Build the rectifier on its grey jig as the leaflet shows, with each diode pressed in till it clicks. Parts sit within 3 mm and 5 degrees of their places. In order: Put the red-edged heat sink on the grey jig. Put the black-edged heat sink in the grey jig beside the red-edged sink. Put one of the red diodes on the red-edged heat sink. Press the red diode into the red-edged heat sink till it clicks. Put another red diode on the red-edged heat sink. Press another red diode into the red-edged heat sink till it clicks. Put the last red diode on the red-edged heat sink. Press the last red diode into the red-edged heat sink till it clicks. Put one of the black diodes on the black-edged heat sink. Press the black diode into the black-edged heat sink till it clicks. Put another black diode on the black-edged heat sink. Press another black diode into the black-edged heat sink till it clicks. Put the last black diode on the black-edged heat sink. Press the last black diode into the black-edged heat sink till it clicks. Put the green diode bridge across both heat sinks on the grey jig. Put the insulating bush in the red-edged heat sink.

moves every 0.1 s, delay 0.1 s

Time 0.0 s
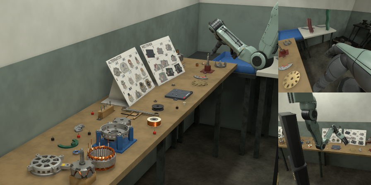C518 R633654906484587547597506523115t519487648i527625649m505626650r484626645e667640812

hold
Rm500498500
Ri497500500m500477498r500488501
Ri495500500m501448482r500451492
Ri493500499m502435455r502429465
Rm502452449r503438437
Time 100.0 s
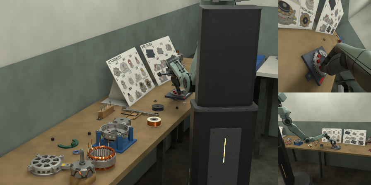C518 R565708886526596507510491599000t518547649i522564651m508553590r487548579e571659768

R501512500t503509497i502489496
R501513500t503510497i502489496m500500496r500500496
R501513500t503510497m500500496r500500497
R501513501m500500496r500500497
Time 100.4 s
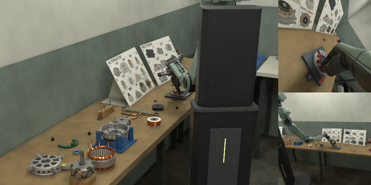C518 R565709886526596507510490599000t518547648i522563650m508552585r487548575e571658768

R500513500m500500496r500501497
R499513498
R501512497m500500496r500501497
R503512498
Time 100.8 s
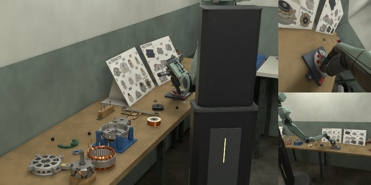C518 R565709886526596507510490599000t517547648i522563650m508552580r487549571e571659768

Rt503510497m500500497r500501497
R501512499
Rm500501498r500501498
hold
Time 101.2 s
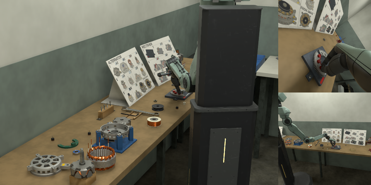C518 R565709886526596507510490599000t517547648i522563650m508553577r487550568e571659768

hold
R501506499t502505499i501495499
R501501499t501500500i500499500m500499501r500500501
R501500500t500499500i500500499
R501500500t500499500i500501500
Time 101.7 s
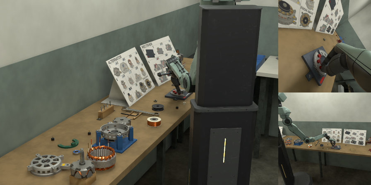C518 R565709886526596506510491599000t518547648i522563651m508553576r487551567e571659768

R501500499t500499500i500502500
Rt500498500
Rt500494500i499505499
Rt501491500i498511499m500498504r500498505
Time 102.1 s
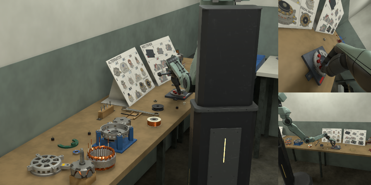C518 R565708886526596506510491599000t517545649i522565650m508552577r487551568e572659768

Rt502489500i498517499m500500508r500499506
Rt501491500i498512500m500500507r500499507
Rt501495500m500500504r500499507
R500498500i500500501m500500503
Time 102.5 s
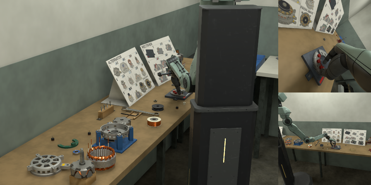C518 R565709886526596506510491599012t519535649i520580649m508552584r487549574e572659768

R500494500m500500503
R500490498500500501500
R500484492500502503500m500500503r500500501
R499482485500505505500m500501502
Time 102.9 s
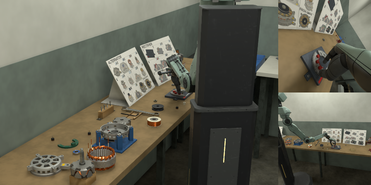C518 R565706885525597506510491599014t519533648i520580650m508552587r487548579e572659768

R498486476501509507500m500501502
R498492470501511509500
R498496467501512511500
R498497468502513512500
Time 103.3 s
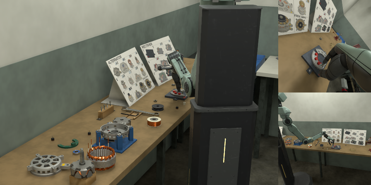C518 R564700875516599505523491597014t519533648i520580650m508552589r487548580e573663760

R499499470502513512500
R499500470502513511500
R498501471503514511500
R498502471504514511500
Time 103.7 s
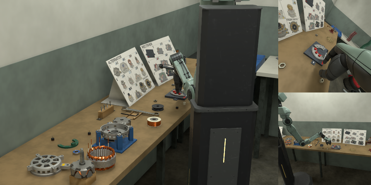C518 R563699862499600508543493590015t519533648i520580650m508552589r487548580e576669748

R498503470505513511500
R499504470506513510500
R498504469506513510500
R497505468506512510500
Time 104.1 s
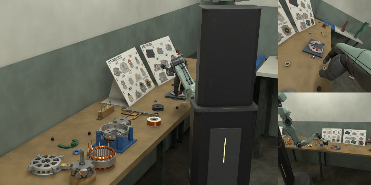C518 R561700849485597519562495578014t519533648i520580650m508552589r487548580e579673733

R498507470506511508500
R497508472505510507500
R497509476505508506500
R498510480504506504500
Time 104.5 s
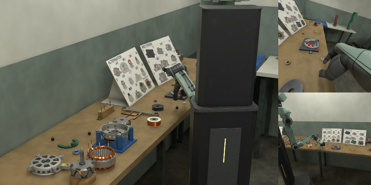C518 R560702836477592531575497566015t519533648i520580650m508552589r487548580e583675718

R499510487502504503500
R500509493501502502500
R500506498
R499503500500501500500
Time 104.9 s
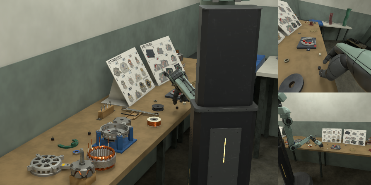C518 R559706830474589537580498560014t519533648i520580650m508552589r487548580e586675710

R500501500
hold
hold
R500502504
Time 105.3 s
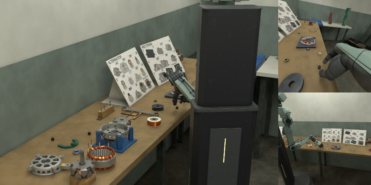C518 R559707830475589537580498560014t519533648i520580650m508552589r487548580e587675710

R500506509
R499511512
R499514513
R500514508501499500500
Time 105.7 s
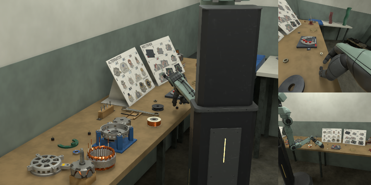C518 R559711834475589537580498560014t519533648i520580650m508552589r487548580e585675712

R500512503
R501508500500500500500
R500504500
hold
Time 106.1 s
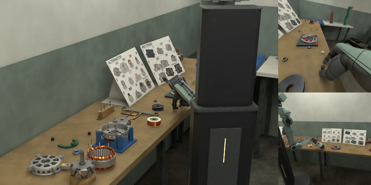C518 R559715835474589537580497560014t519533648i520580650m508552589r487548580e585675713

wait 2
Rt500503500i500496500
Rt500504500i500494500
Rt500504500i500494500
Rt500504500i501494500
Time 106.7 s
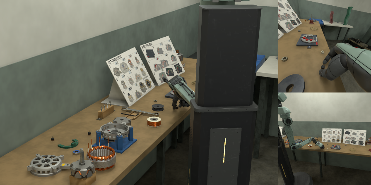C518 R559715835474589537580498560011t520535649i521577650m508552589r487548580e585675713

Rt500504500i501494500
Rt500504500i501494500
Rt500504500i501494500
Rt500502499i501496498
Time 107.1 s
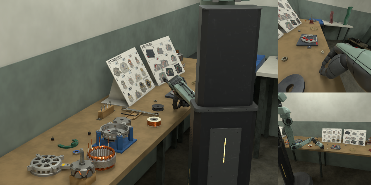C518 R559715835474589537580498560005t520538649i521571651m508552589r487548580e585675713

Rt500506498i501493497m500500498r500500497
Rm500500496r500500496
R500499500t500504499i500497499
R500496500m500500496r500500496
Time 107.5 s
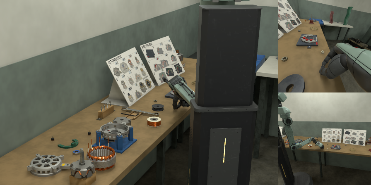C518 R559715835474589537580498560003t520538649i522569650m508553588r487548578e585675713

R500492501m500500496r500501497
R500489504
R500487510500501500500
R499486518500502500500
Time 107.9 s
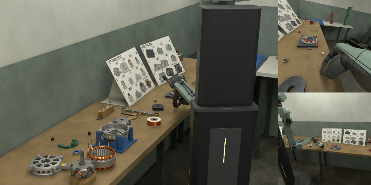C518 R559712836474589538580497560004t519538648i522569650m508553582r487549574e584675714

R499485527500503500500
R499485533500503500500
R499485538500504500500
R500486542500505500500
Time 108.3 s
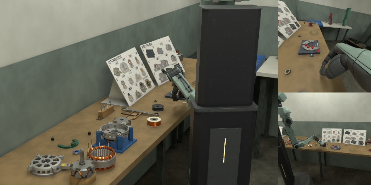C518 R558706847476589539582498557004t519538648i522569650m508553582r487549573e580674726

R500487545500505500500
R500488546500506500500t502505499i501495499m500500499r500501499
R501490546500506499500t502506499m500500498r500501498
R501493546500506499500t502507498i501494498m500501497r500501497
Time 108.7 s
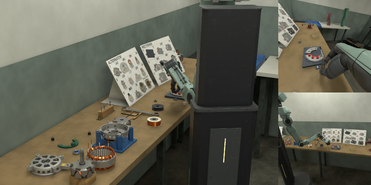C518 R558700867479589540586498550004t519538648i522569650m508553582r487550573e574669746

R502496547501506500500i501493498m500500497r500501497
R503499547501505500500t501507498m500500497r500501497
R504503544501505500500m500501497r500501497
R504507538501504500500
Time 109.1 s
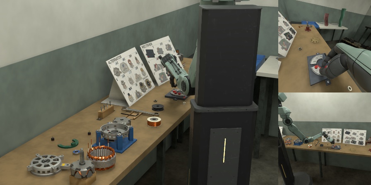C518 R560699888483589542590498543003t520539648i522569650m508553578r487551570e569660766

R504512529500503500500
R504515520
R503515511501501500500
R501513504
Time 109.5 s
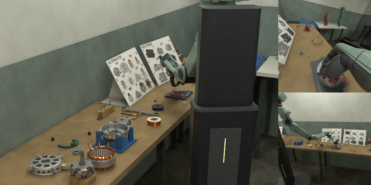C518 R562703902485589542592498538004t520539648i522569650m508554576r487552568e566649780

R500509500
R500505499t501506499i501494498
Rt500503499i500497499m500499501r500499501
Rm500499503r500499503
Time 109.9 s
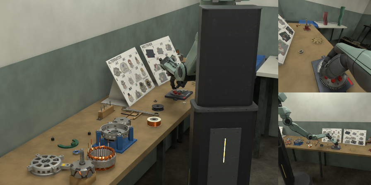C518 R562707903485589543593498538004t520539648i522569650m508554576r487552568e566648781

Rm500499504r500499504
Rm500499504
hold
R500501500500500499500
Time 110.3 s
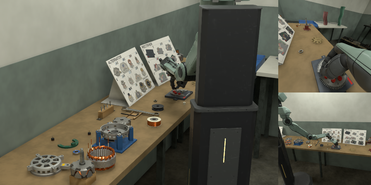C518 R562708903485589543593498538004t520538648i521570650m508553580r487550571e566648781

R500502500501500497500r500499501
R500502500502500497500
R500503499502500497500
R501503499
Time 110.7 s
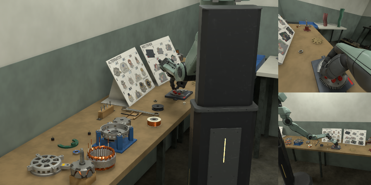C518 R562708903487589544592494538003t520538648i521570650m508553581r487550572e566648781

R501503499
R501503500
R500503500
hold
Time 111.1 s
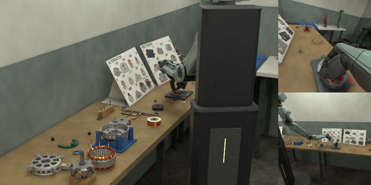C518 R562710903489589545592492538003t520538648i521570650m508553581r487549572e565648781

R500501500
hold
R500500500
hold
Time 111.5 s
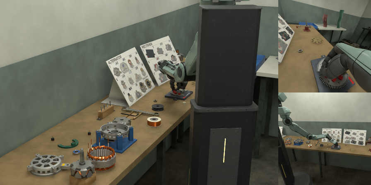C518 R562711903489589545592492538003t520538648i521570650m508553581r487549572e565648781

hold
Rt500502500i500498500
R500500500t500499500i500499500
Ri500501500
Rt500499500
Rt500499500i500501500
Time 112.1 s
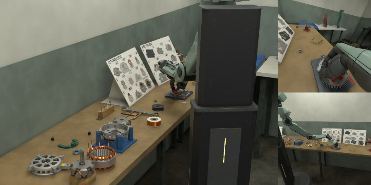C518 R562711903489589545592492538005t520537648i521570651m508553581r487549572e565648781

Rt500499500i500502500
Rt500496500i499505500
hold
Rt500498500i499506500m500500503r500499503
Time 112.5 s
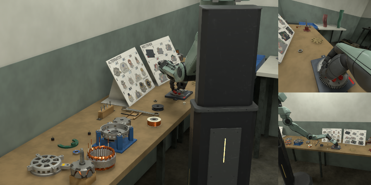C518 R562711903489589545592492538007t519536648i521571651m508553581r487549572e565648781

Rr500499505
Rt500501500r500499506
Rm500500503
hold
